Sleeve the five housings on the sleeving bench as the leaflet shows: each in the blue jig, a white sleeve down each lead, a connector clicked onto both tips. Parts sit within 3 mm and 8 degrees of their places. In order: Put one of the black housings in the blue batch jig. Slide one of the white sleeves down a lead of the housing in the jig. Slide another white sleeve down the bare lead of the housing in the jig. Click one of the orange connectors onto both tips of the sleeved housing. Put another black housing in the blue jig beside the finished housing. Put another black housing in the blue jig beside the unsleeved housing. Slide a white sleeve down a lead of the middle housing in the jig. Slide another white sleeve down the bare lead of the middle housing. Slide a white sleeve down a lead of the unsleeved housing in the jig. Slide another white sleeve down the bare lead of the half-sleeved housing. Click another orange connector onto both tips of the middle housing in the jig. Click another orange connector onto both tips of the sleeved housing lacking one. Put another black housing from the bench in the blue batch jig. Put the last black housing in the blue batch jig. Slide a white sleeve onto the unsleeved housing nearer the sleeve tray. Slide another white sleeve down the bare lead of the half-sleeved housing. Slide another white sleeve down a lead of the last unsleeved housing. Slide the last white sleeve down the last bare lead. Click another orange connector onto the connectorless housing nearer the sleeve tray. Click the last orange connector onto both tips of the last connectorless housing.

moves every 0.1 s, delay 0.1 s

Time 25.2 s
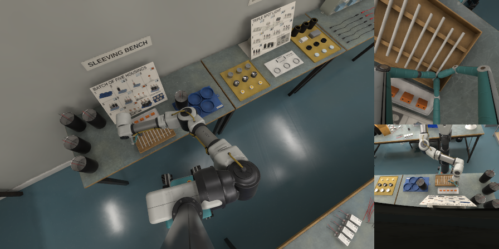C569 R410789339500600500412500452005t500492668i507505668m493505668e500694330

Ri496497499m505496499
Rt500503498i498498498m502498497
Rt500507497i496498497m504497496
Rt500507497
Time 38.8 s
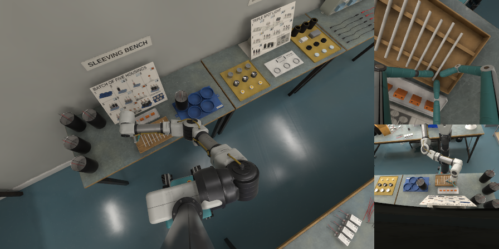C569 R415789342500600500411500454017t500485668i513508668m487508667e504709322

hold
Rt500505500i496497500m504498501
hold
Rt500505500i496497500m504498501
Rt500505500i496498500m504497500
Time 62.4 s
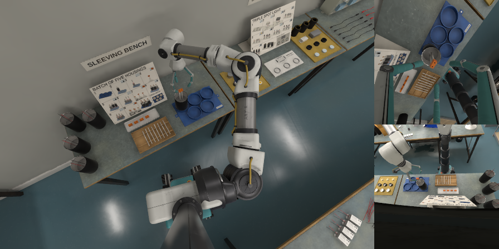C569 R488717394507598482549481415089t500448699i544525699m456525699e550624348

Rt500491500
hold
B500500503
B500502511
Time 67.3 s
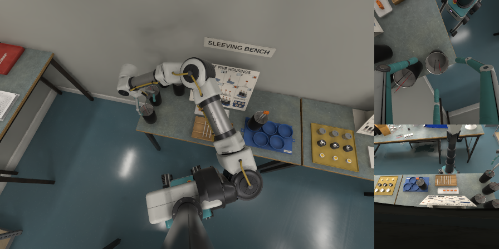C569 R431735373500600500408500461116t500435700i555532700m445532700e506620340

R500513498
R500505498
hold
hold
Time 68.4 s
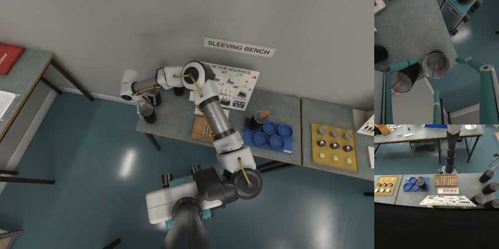C569 R431742372500600500408500462116t500435700i555532700m445532700e507626342

hold
R501507498
R502517498t500503500i498499500m502499500
R502532498t500505500i496498500m504498500
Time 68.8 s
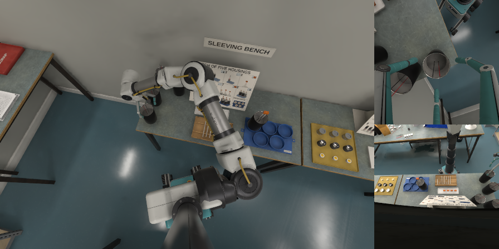C569 R431743372500600500407500463115t500436700i555532700m445532700e507627342

R501540498t500505500e499535507
R500538498t500501500i499500500m501500500e498535506
R500528498t500507500i492495500m508495500
R500515499t500501500i499499500m501499500
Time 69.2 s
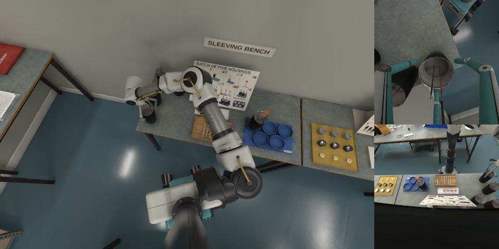C569 R431755372500600500407500463107t500440700i552530700m448530700e506635343

Rt500507500i493496500m507496500
Rt500498500i503502500m497502500
Rt500502500i498499500m502499500
Rt500505500i496498500m504498500
Rt500505500i496498500m504498500
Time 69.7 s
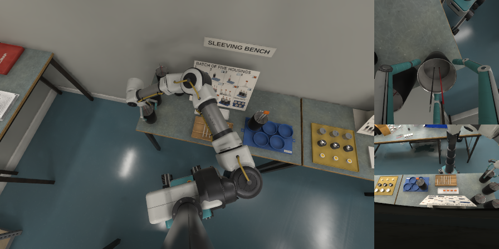C569 R431758372500600500407500463099t500444700i548528700m452528700e506638344

Rt500505500i496498500m504498500
Rt500505500i496498500m504497500
hold
Rt500501500i499499500m501499500
Rt500509499i489493499m511494499
Rt500517497i479487496m521488496
Rt500523496i471483494m528484494
hold
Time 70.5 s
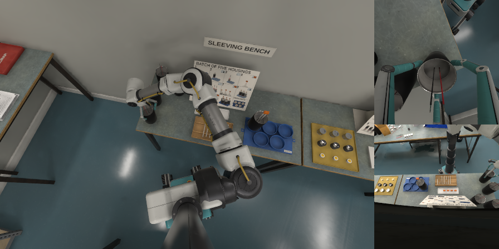C569 R432758372500600500407500463083t500453699i542525700m459524700e506638344

hold
R499494498
R500489497
R503480491
R507473484
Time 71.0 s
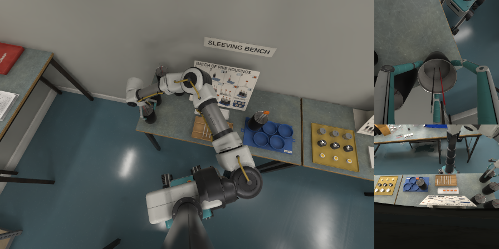C569 R432756371500600500407500463083t500453699i542525700m459524700e507637344

R512469474e514469500
R514470468e516465498
R514477468
R512485473
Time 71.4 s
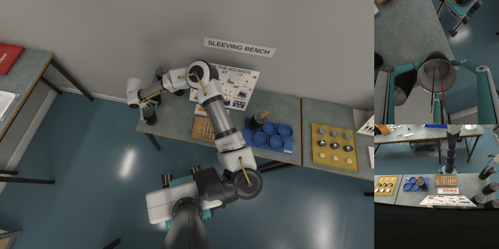C569 R435747364500600500407500463083t500453699i542525700m459524700e511628344

R507493483
hold
hold
hold
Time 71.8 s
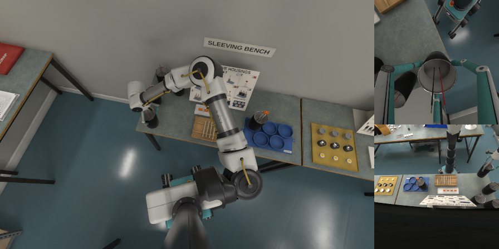C569 R438745358500600500407500463083t500453699i542525700m459524700e514622343

hold
B502501495
B508503482
B517506464
B524508449
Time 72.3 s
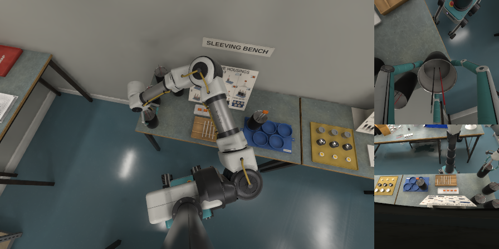C569 R438745359500600500407500463083t500453699i542525700m459524700e513622344

R499499500 B528509440
B528508440
B525507447
B518505462
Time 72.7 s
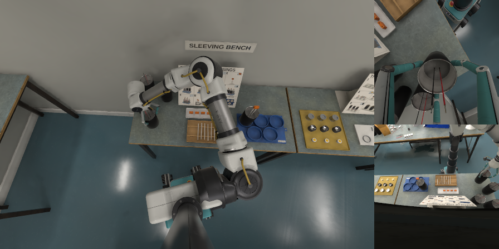C569 R438745358500600500407500463083t500453699i542525700m459524700e514622343

Rt500520497i472484494m528485494 B509503480
hold
hold
hold
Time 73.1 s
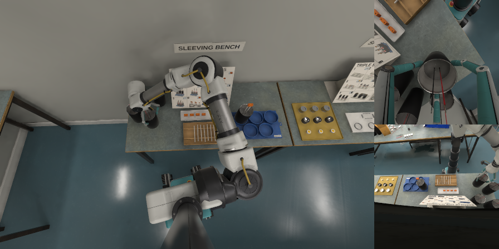C569 R438745358500600500407500463083t500453699i542525700m459525700e515622343

hold
hold
hold
R503492499500501500500
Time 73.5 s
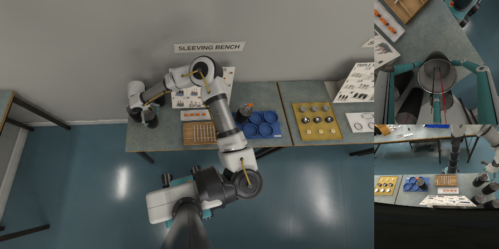C569 R438745358500600500407500463083t500453699i542525700m459525700e514622343

R509484499
R518470500500503500500
R527457500500505500500e532469497
R536443502500507500500e542461494
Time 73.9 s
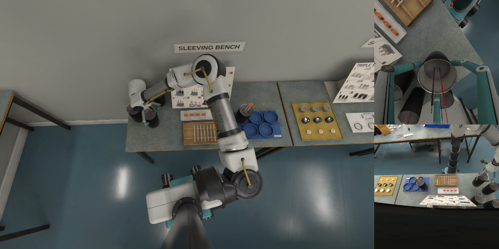C569 R441741358500600500407500464083t500453699i542525700m459525700e518619343

R542434502500507499500e549457490
R546429502500508499500e554458487
R546427501500508499500e555460483
R547428502500508500500i471485494e556464480
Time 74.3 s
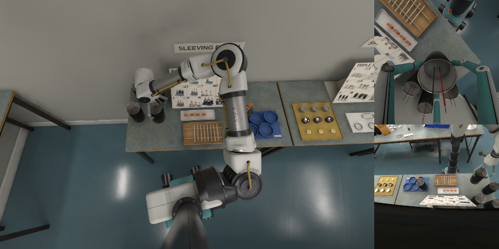C569 R454721359500600500404500472083t500453699i542525700m459525700e533605340

R548431502499508499500e555469478
R553440502499508499500e557476478
R559451502499508499500e559483478
R567467503500508499500e564491479
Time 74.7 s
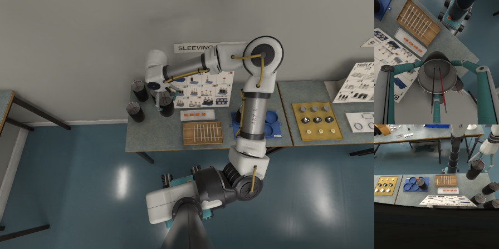C569 R470698361499600500402499481083t500454699i542525700m459525700e552593333

R574480504500508499500e568499478
R580490504500508499500e571508478
R582496504500508499500e577524480
R583498504500508499500e582542482
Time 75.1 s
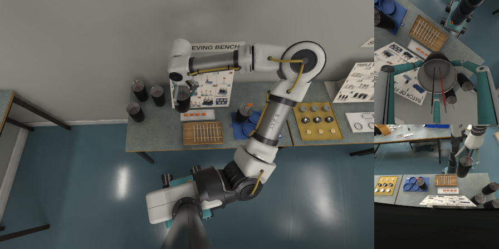C569 R494690362499600500400499490083t500454699i542525700m459525700e575591325

R584499504500508499500e580549478
R584499505500508499500e575554474
R584498504500508499500e567552468
R583498504500508499500e559550464
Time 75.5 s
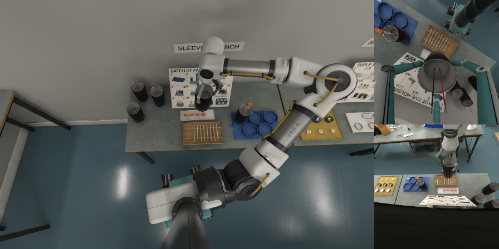C569 R522690364499600500400499500083t500454699i542525700m459525700e601606317

R583498504500508499500e552548461
R583498504500508499500e544546461
R583498504500508499500e538549463
R584498504500508498500e532549465
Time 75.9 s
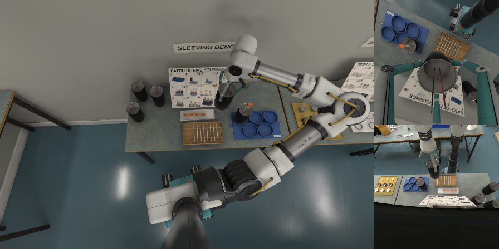C569 R550690366499600500400499509083t500454699i542525700m459525700e619622304

R584497505500508498500
R585497505500508498500
R584497505500508499500
R583499504500508499500
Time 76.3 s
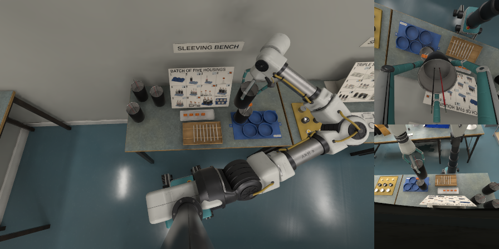C569 R579690368499600500402499518083t500454699i542525700m459525700e629638293

R581501504500508499500
R571510504500508498500
R558522503500508498500
R539541502500508498500
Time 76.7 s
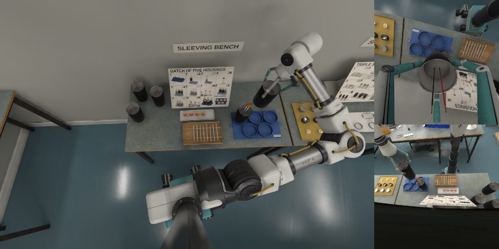C569 R606692369499600500404499527083t500454699i542525700m459525700e632648286

R524558501500508499500t500519498i471484494m529486494
R511571500500508499500
R504578499501508499500
R500580498501508499500
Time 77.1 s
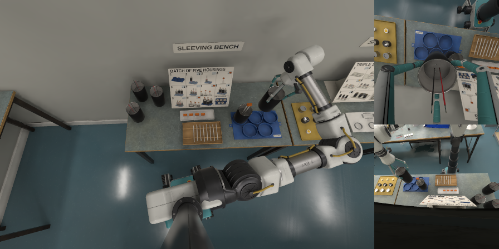C569 R617710370499600499407500536083t500454699i542525700m459525700e633653281

R499578498501508500500
R498569498501507500500
R499557498501505500500
R498539498501503500500
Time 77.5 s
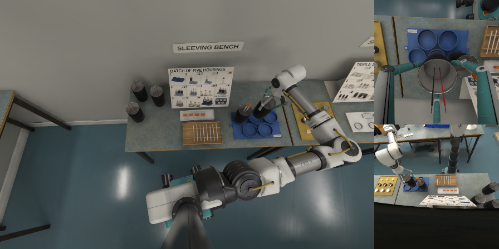C569 R617737370500600499411500545083t500454699i542525700m459525700e633655280

R499523498
R499510498
hold
hold
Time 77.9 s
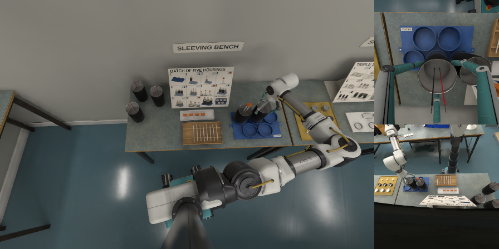C569 R617748370500600500412500547083t500454699i542525700m459525700e633655281

hold
R498497499
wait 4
R500501499500502500500
R500506499501503500500
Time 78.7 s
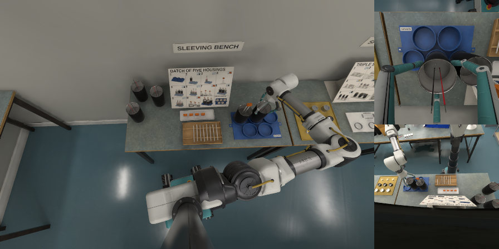C569 R617748370500600500412500547083t500454699i542525700m459525700e633655281

R500514498501503500500
R500519498
R500518498500501500500
R499512499
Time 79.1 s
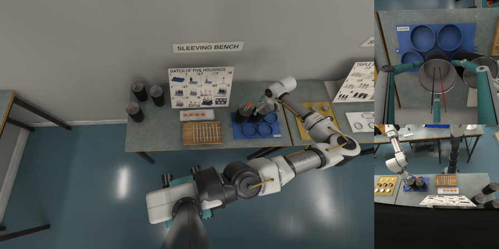C569 R617754370500600500413500550083t500454699i542525700m459525700e633654282

R499506498i471486494m528485494
R499501498
hold
hold
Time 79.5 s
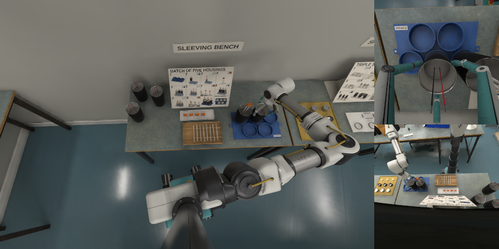C569 R618756370500600500413499550083t500454699i542526700m459525700e633654283

hold
R499499498t500510499i485492498m515492498
Rt500501500i500500501m500500501
Rt500499500i501500500m499500500
Rt500498500i501501500m499501500
R499499499t500498500i501501500m499501500
Rt500498500i502501500m499501500
Rt500491500i507503500m493503500
Rt500490501i508504500m492504500
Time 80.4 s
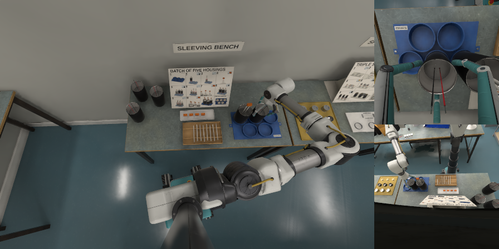C569 R618757370500600500413499550091t500450699i545527700m456527700e633654283

Ri505502500
Rt500497500
hold
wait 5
R499493498
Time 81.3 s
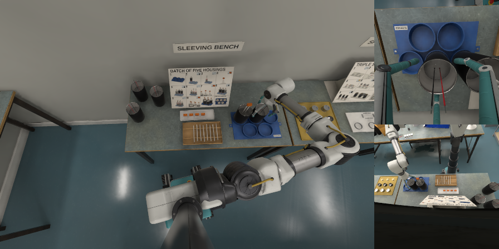C569 R618757370500600500413499550107t500440699i552530700m448530700e633654283

R499487498
R499474499
R499461499t500497500i503501499m497501499
R499445499t500495500i504502499m496502499
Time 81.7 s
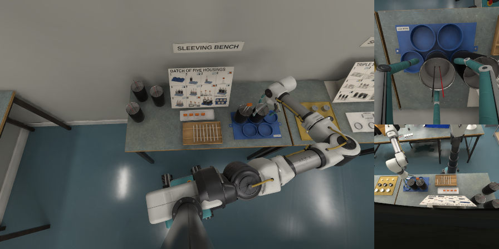C569 R618752370500600501413499550107t500440699i552530700m448530700e633654282

R498433499t500496500i504502500m496502500
R494428499
R487430500
R473442504
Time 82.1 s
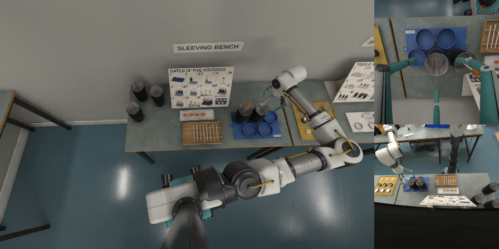C569 R617730371499600501413499550117t500435699i556532700m444533700e634655279

R458457507
R440476511
R427490514
R419499515
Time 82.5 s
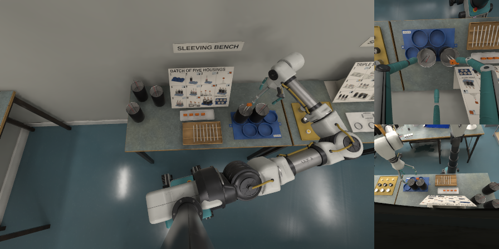C569 R602717374500600501413500550117t500435699i556532700m444533700e632651284

R416503516500499500500
R415504515
R416504515
R415504515
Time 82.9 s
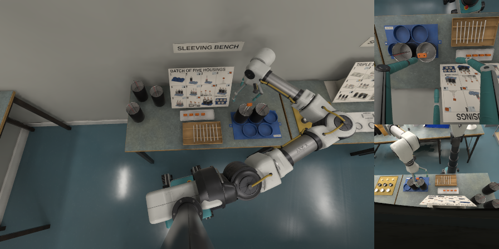C569 R575718379501600500413500549117t500435699i556532700m444533700e626644300

R415503516e461482551
R415503515
R416503515
R416503515
